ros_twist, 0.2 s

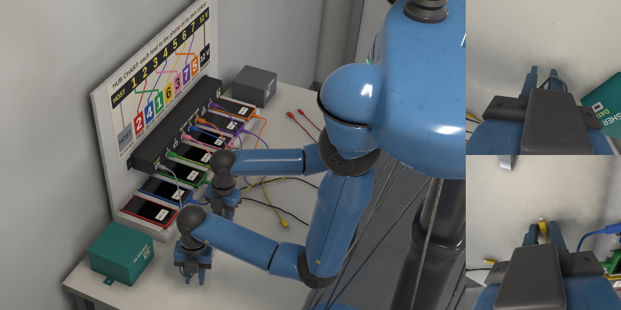R 456 -16 793, 0 0 -100, 100 -6 0, 28. L 420 221 813, 0 0 -100, 94 35 0, 26. Base. Camera -89 1055 2106, 33 -68 -66, -90 -44 1

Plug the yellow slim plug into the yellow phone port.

right_twist: {linear: {x: 0.000, y: 0.000, z: 0.000}, angular: {x: 0.00, y: 0.00, z: 0.00}}
right_gripper: {position: 0.000}
left_twist: {linear: {x: 0.009, y: -0.018, z: 0.083}, angular: {x: 0.00, y: 0.00, z: 0.00}}
left_gripper: {position: 0.026}
cmd_vel: {linear: {x: 0.000, y: 0.000}, angular: {z: 0.00}}
